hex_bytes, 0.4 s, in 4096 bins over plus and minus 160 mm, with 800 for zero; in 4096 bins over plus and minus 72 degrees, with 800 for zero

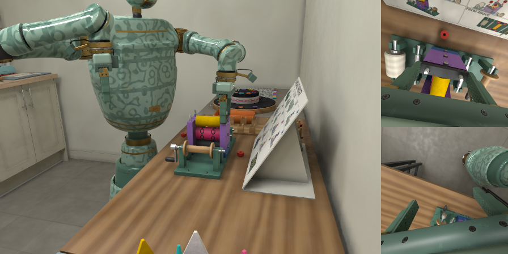R -259 164 867, 0 100 0, -31 0 95, 110. L 113 269 975, -3 100 1, -27 0 -96, 89. Base. Camera 424, -1 30 95, 100 3 0

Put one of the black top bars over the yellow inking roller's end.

8008008008008008000008038068357FB7FE801435800800800
